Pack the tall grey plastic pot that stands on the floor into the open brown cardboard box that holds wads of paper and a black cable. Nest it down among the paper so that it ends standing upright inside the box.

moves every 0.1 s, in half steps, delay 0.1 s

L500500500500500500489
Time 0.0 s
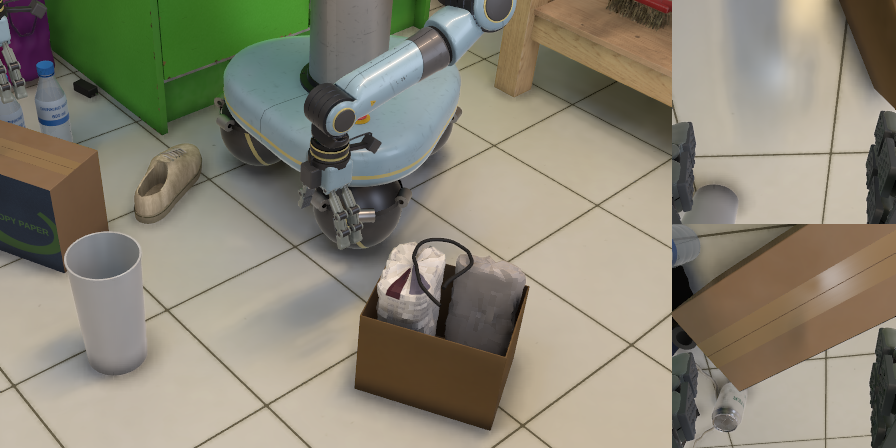C538 R350725631500600499562500421104e412655680 L502750567500600500561500421104e561664612

L494498499
R500498500 L484494499498502500481
L460488495496504501500
L438482493494506503483
L413476489490510504500
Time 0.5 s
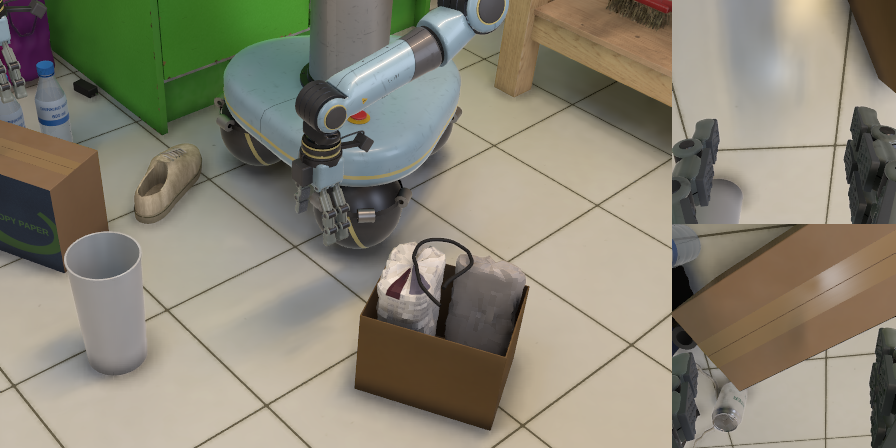C538 R350725631500600499562500421104e412655680 L496748567500600499560499420080e558666613

L396472488489514504483
L386472486487516506500
L384474486485516507484
L384476488483518507500
L384476486483520509500
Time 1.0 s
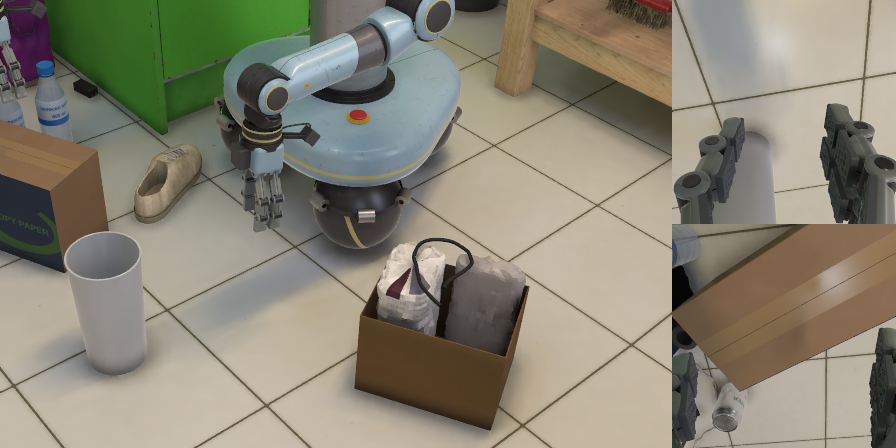C538 R350725631500600499562500421104e412655680 L470742563495599488549493413049e537671617

L384478486483520509500
L384480486484518511500
L382484486484518511500
L382486486486518511500
L382490486486518511500
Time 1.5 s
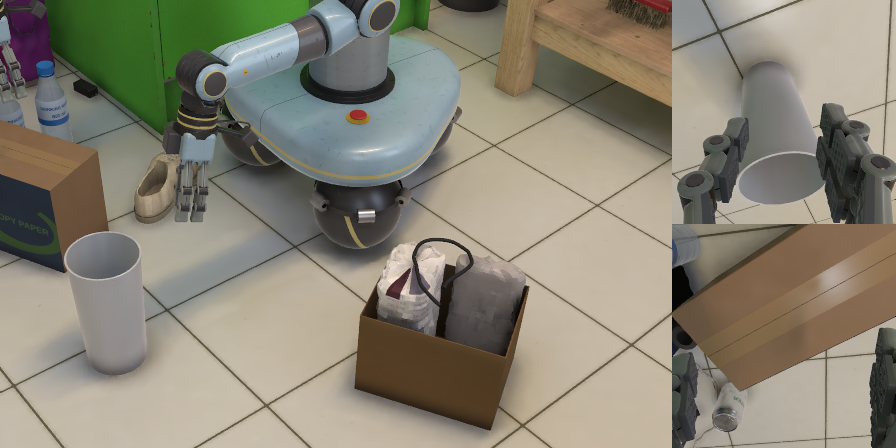C538 R350725631500600499562500421104e412655680 L440737560484596477535483408048e514671620

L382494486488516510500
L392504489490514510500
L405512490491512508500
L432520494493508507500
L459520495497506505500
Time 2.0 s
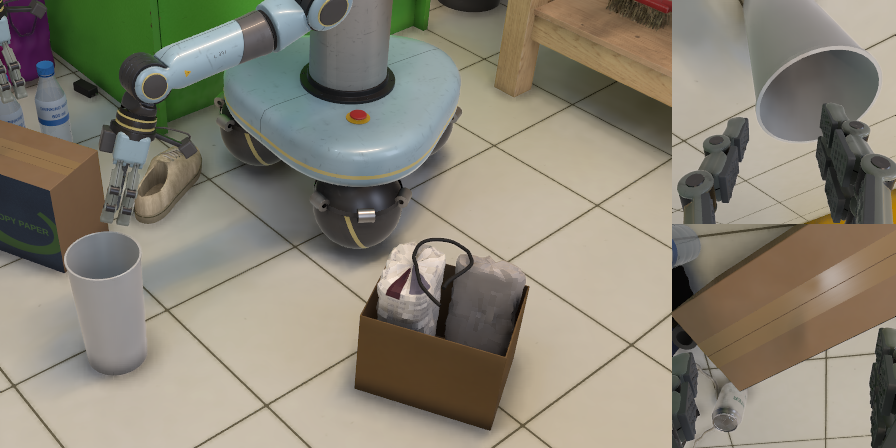C538 R350725631500600499562500421104e412655680 L412738557474592470524476406048e495666615

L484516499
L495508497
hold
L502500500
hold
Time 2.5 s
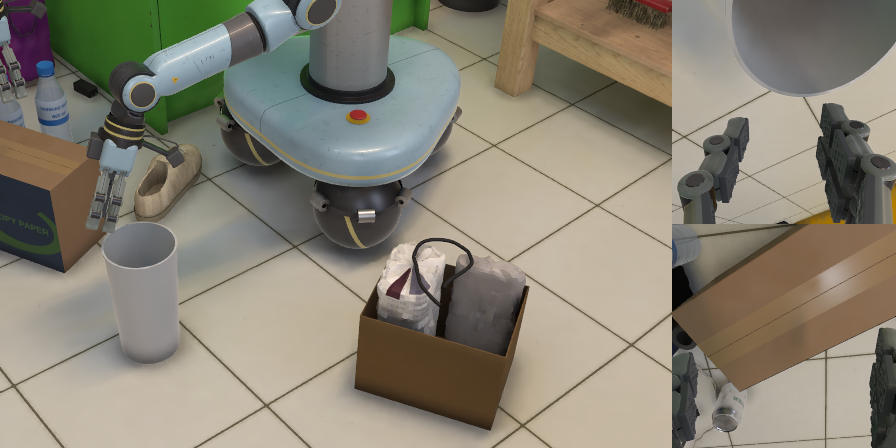C538 R350725631500600499562500421104e412655680 L409741556472591470523476406048e490664611

hold
hold
L509500505500502500500
L518500509498506500500
L535502516498516500500
L551502524500524500500
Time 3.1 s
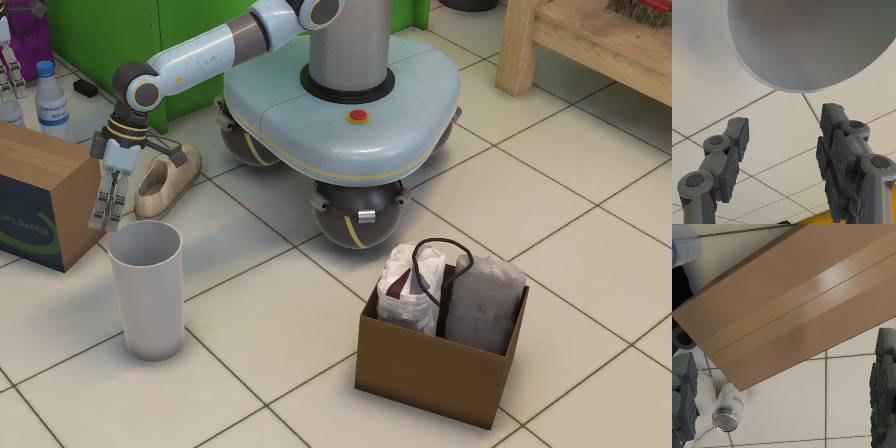C538 R350725631500600499562500421104e412655680 L410741557472591470521476405048e492665613

L571506532500536500500
L578514537500544500500
L564542529500538500500
L538568518500526500500
L517576507500514500500
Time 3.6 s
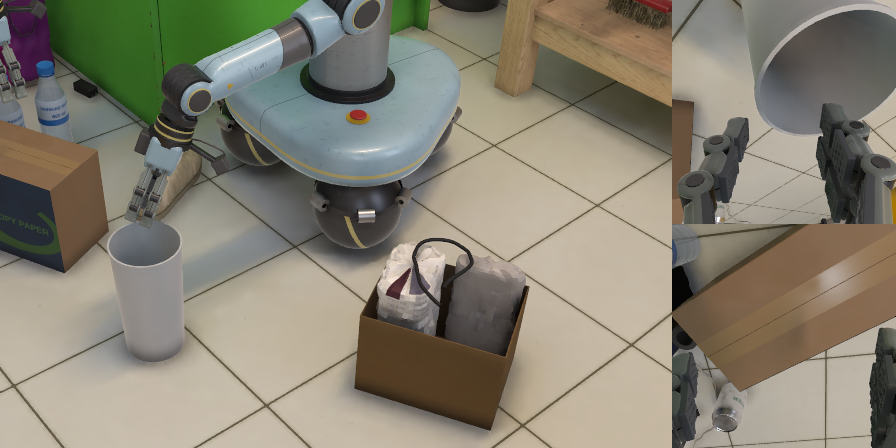C538 R350725631500600499562499421104e412655680 L426745565464591480493476403048e509670620

L506564501500504500484
L502544500
L500528500500500500460
L500512500500500500462
hold
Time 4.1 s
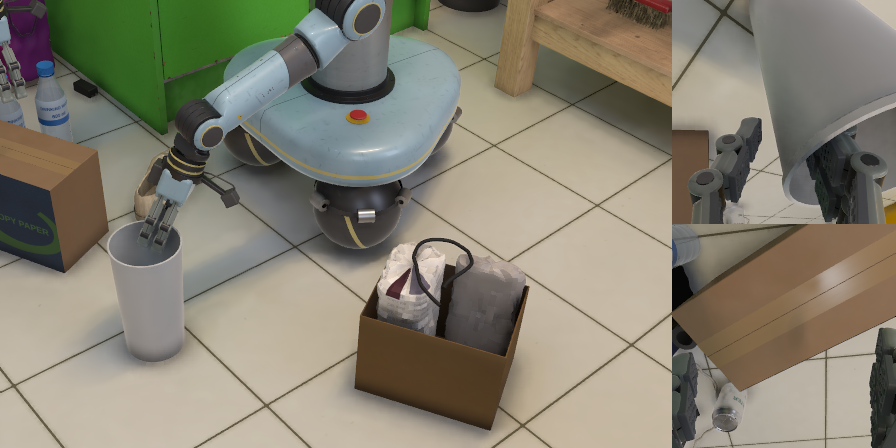C538 R350725631500600499562500421104e412655680 L428759565463591482488476404025e508670615

hold
hold
hold
hold
hold
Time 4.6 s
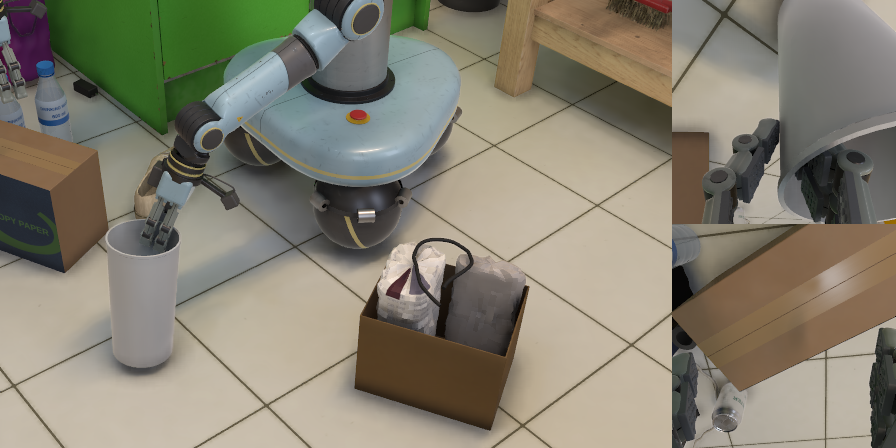C538 R350725631500600499562500421104e412655680 L428760565463591482488476404007e508670614

hold
L502488500
L505476495500498500500
L516460487500492500500
L530448472500484502500
L549442457500474502500
L565442442500464502500
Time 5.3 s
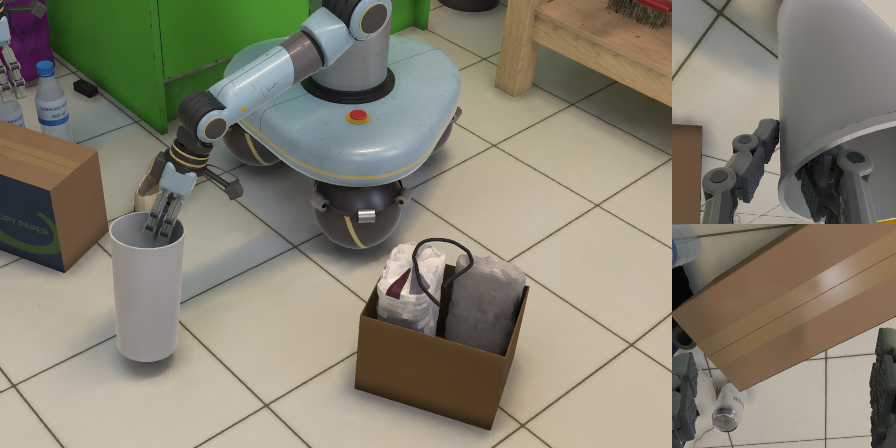C538 R350725631500600499562500421104e412655680 L431753563464591481493477403007e512671616

L577446432500458500500
L583450429500454500500
L584454426500452500500
L584458426500452500500
L586460426500452500500
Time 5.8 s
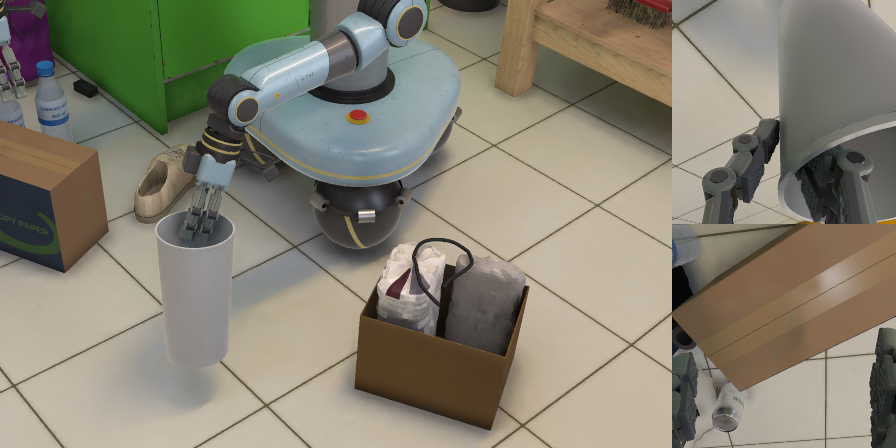C538 R350725631500600499562499421104e412655680 L450740547472591470528478407007e527672612

L586460426500450500500
L587460428500450498500
L589462427500450498500
L591462429500448498500
L591462429498448498500
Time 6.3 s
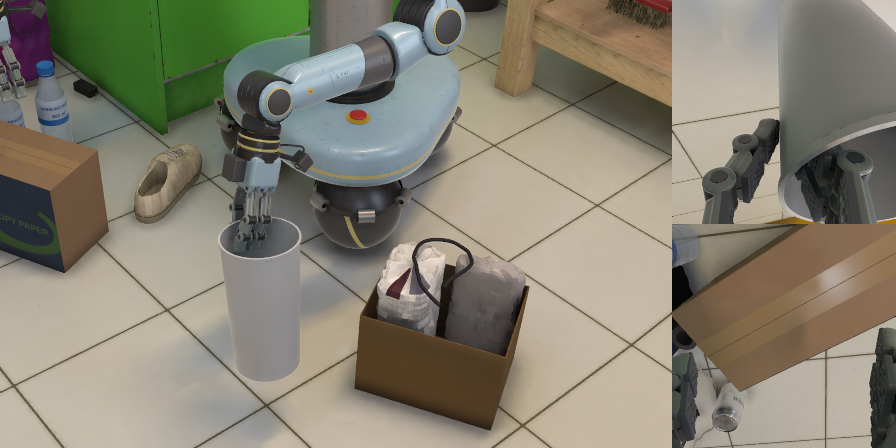C538 R350725631500600499562499421104e412655680 L471730529488592462564478426007e541669599

L590464433498448498500
L590464435498448498500
L589466440498446498500
L589466442498446498500
L588468446498448498500
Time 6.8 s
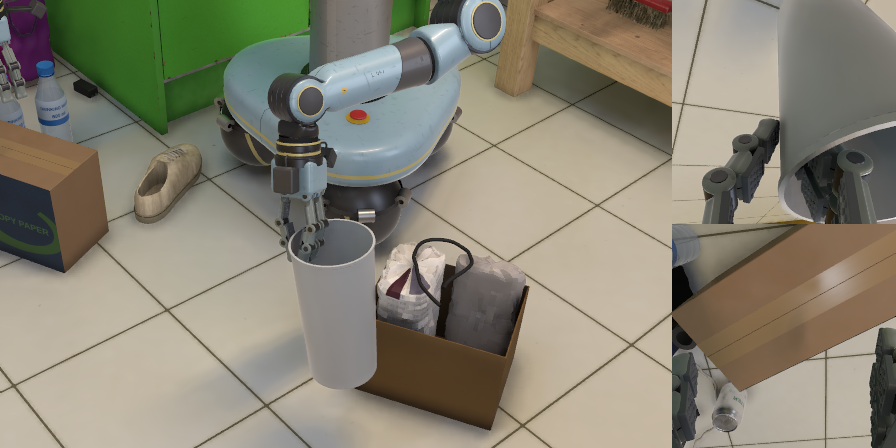C538 R350725631500600499562500421104e412655680 L494721512507591460590477463007e554660583

L589470450496448499500
L588472456496448499500
L586472460496448499500
L585472465496448499500
L584474469496448501500
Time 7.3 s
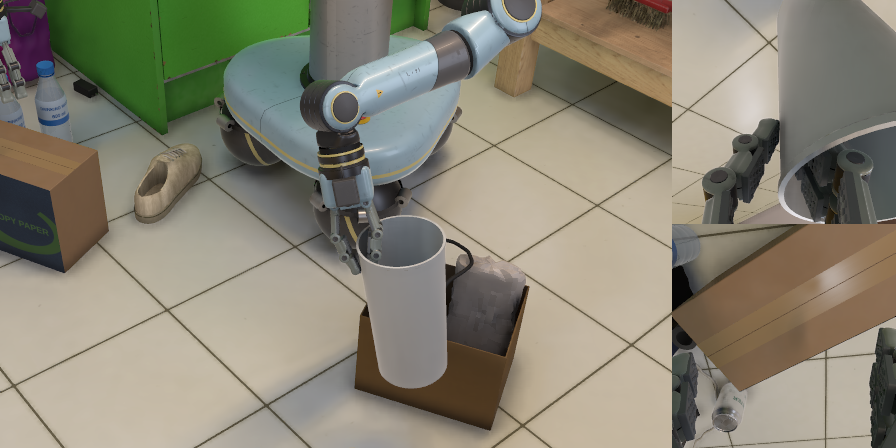C538 R350725631500600499562500421104e412655680 L516714500525590465597476508007e563648570

L583478475496448501500
L582480481496448499500
L578482492496448499500
L573484499498448500500
L571488510498448500500
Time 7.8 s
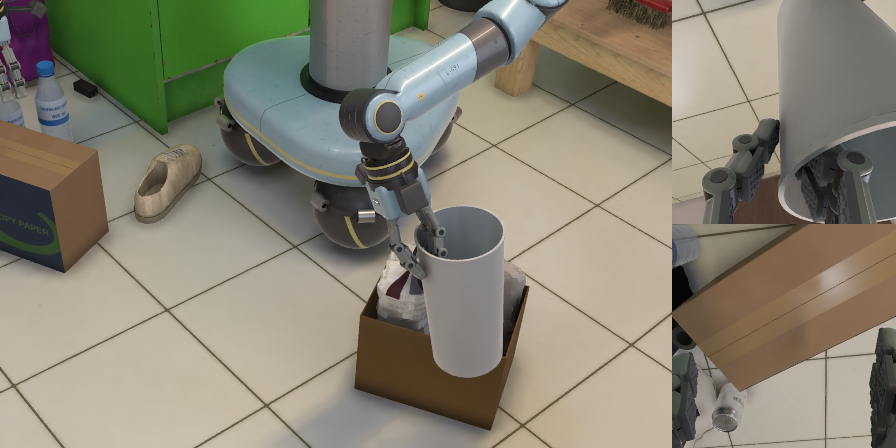C538 R350725631500600499562500421104e412655680 L537708494538589476583478551007e570636561

L569494520498448500500
L567498533500448500500
L561500544502448502500
L552502552505456503500
L540504552507464505500
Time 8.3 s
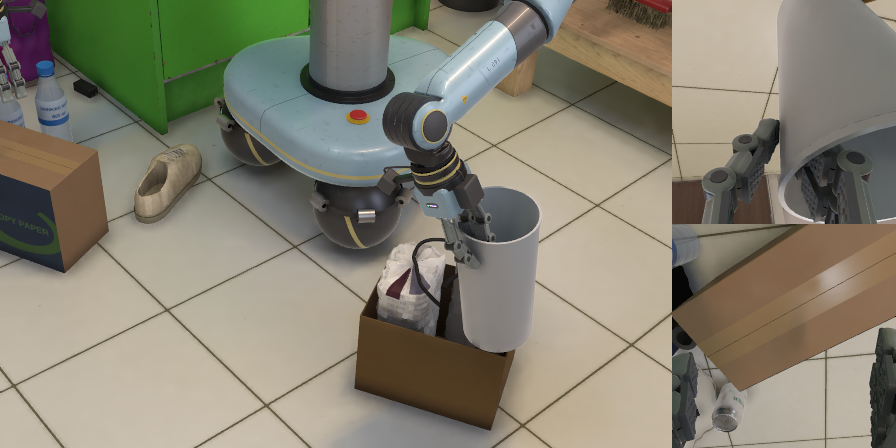C538 R350725631500600499562500421104e412655680 L554707500544590495552479583007e577624558

L526504542509476505500
L515504530509486505500
L507502517
hold
hold
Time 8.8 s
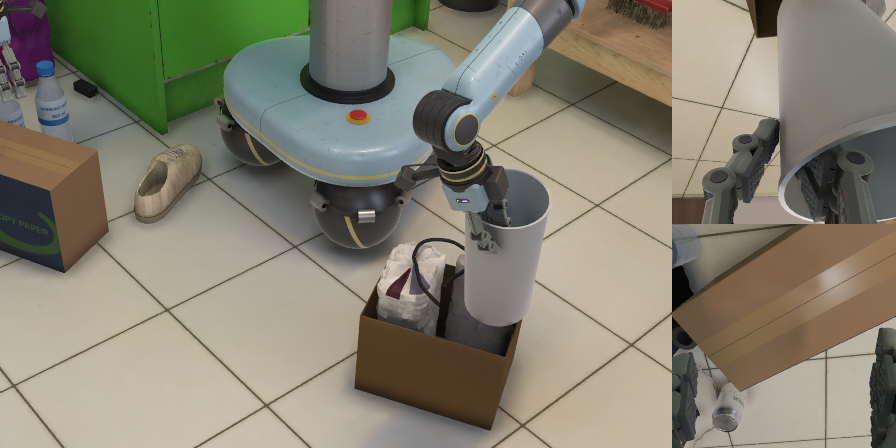C538 R350725631500600499562500421104e412655680 L560709509540591508536476590007e581613556

hold
L492502501498500500500
L484508501496500503500
L478516504494500503500
L477522506495500505500
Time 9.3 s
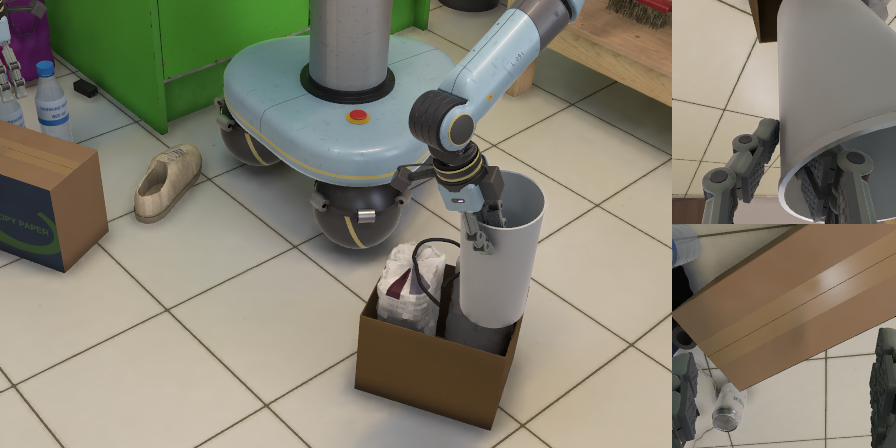C538 R350725631500600499562500421104e412655680 L558710509539592507536478591007e581615556

L483526507493500505500
L494530509493500507500
L504536513491500508500
L508540513491500506500
L511552514491500506500
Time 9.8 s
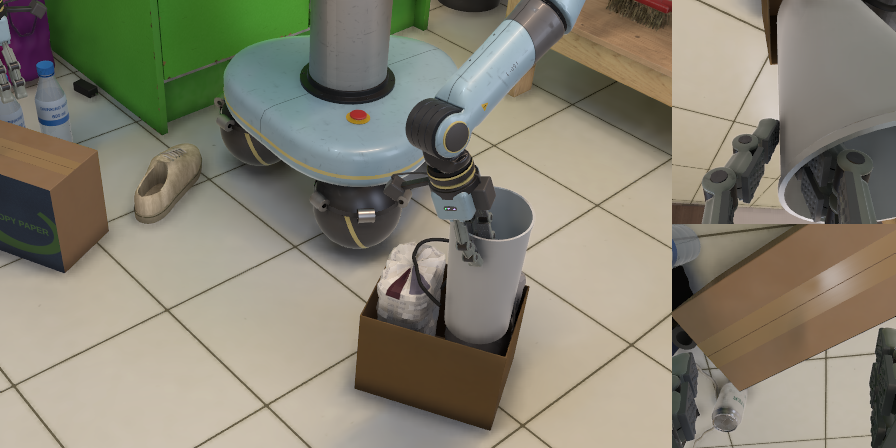C538 R350725631500600499562500421104e412655680 L556718512535594500537486592007e582621560

L511564514493500507500
L508580511495500505500
L503592504496500503500
L500600500
L500596500
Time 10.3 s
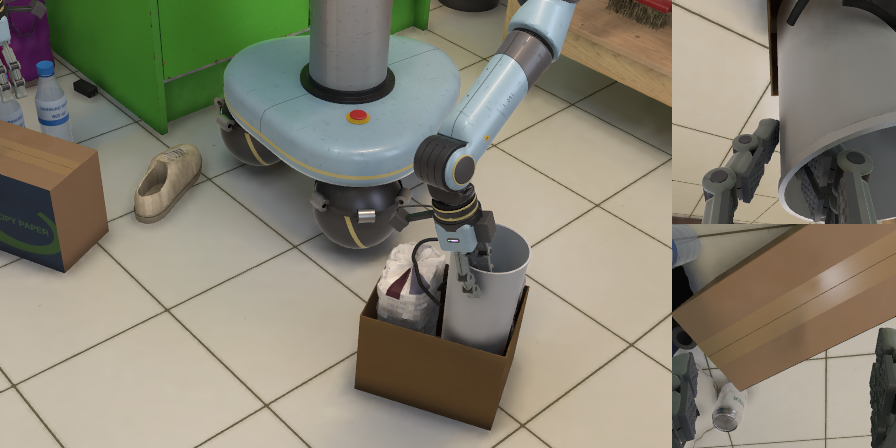C538 R350725631500600499562500421104e412655680 L558737514531595496537492592007e579636570

L498582502
L498566500
L498550500
L500538498
L500526498
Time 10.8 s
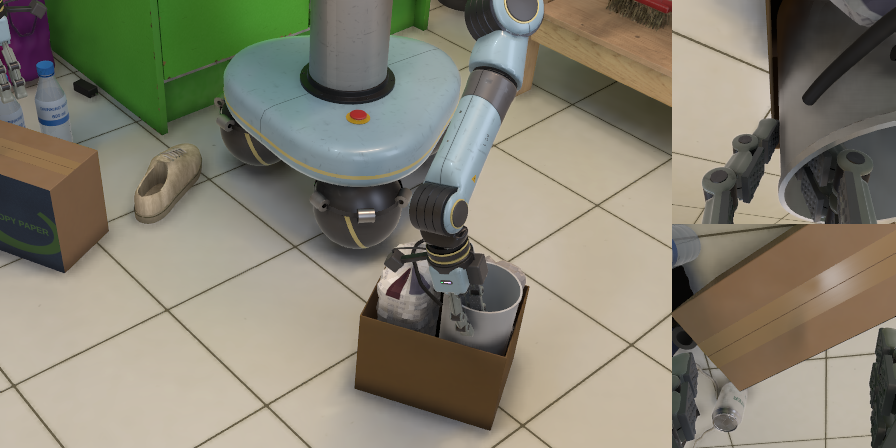C538 R350725631500600499562500421104e412655680 L558756515531595496538492592007e564651575

L500518500
hold
hold
hold
L500504500500500500525
hold
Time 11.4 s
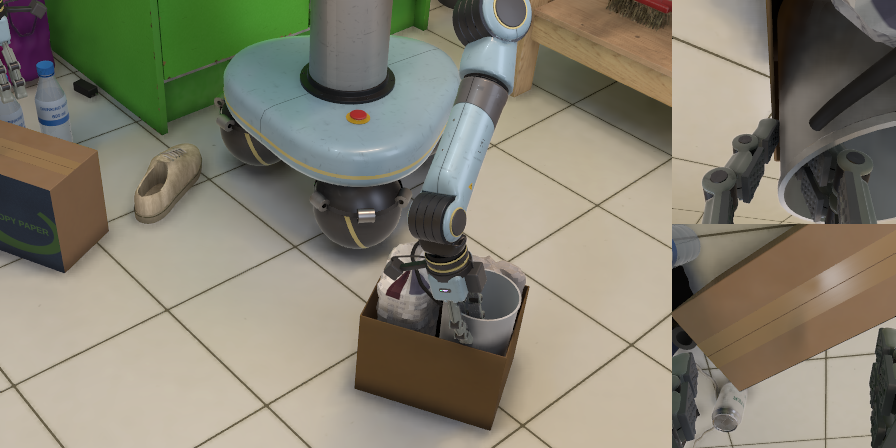C538 R350725631500600499562500421104e412655680 L558759514531595496538492592007e560654575

hold
hold
hold
hold
L500492500500500500520
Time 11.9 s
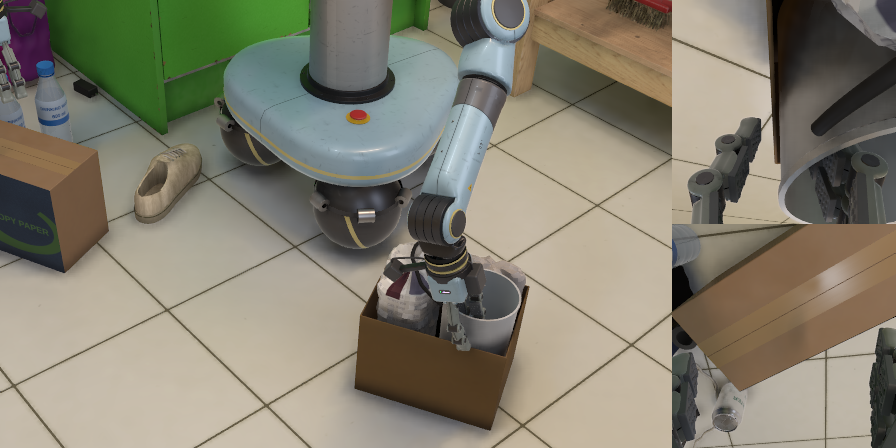C538 R350725631500600499562500421104e412655680 L558759514531595496538492592033e559654575

L500480500
L500460500500498500534
L500436500
L500418510500500502529
L495408527
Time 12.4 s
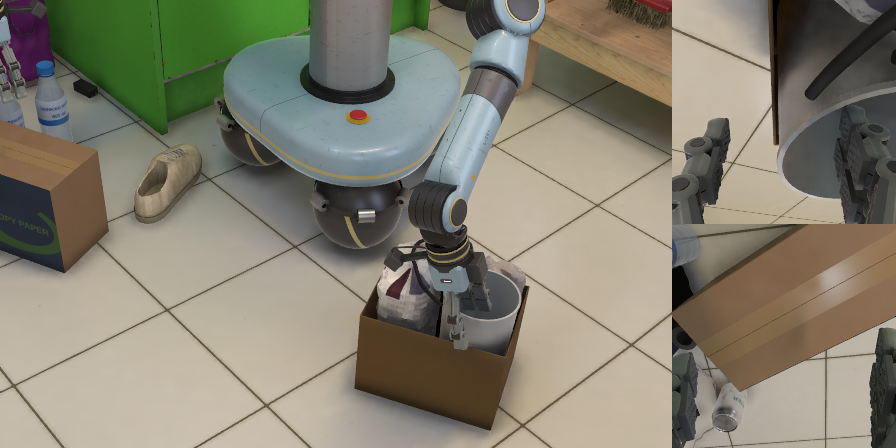C538 R350725631500600499562500421104e412655680 L558752514531595496537492593072e566650575

L488416549500500500526
L483432564
L484454562502500500500
L490472544
L494486525
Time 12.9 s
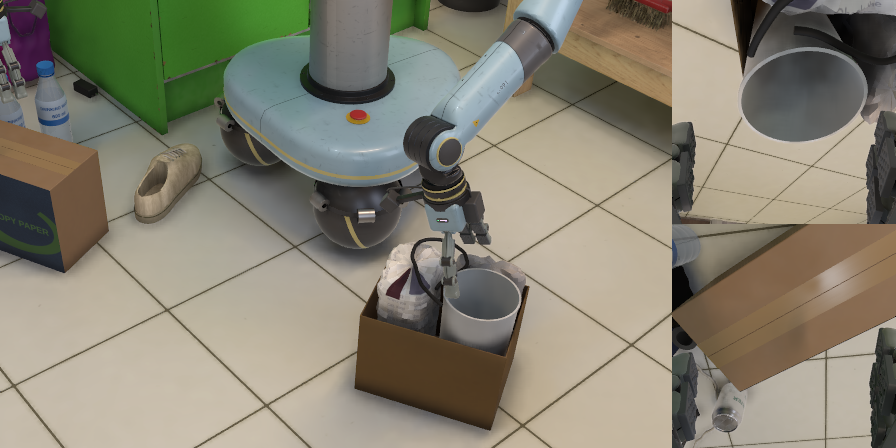C538 R350725631500600499562499421104e412655680 L555733525531595495538493592104e584633573

L498494513
hold
hold
hold
hold
